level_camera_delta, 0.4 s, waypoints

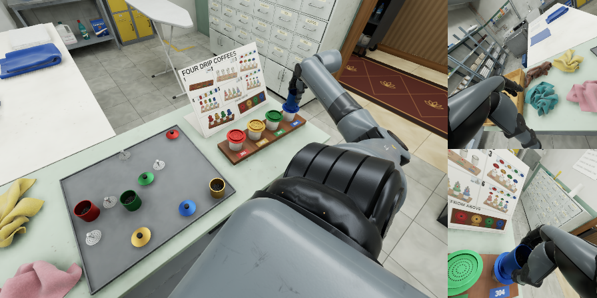R 306 508 721, -1 100 -1, -5 1 100, 45, tips 16 17 123, 26 79 125, 6 78 124, -14 43 56. L -586 295 -209, 1 100 0, 89 0 -46, 96, tips 17 13 122, 29 -106 123, 6 -107 125, -18 -107 121. Base. Head -52 50. Camera 659, 0 77 64, 100 0 0

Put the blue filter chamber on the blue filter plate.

R500512499500500500485t501513498i500493499m500494499r500500500 L500500500 B500500500
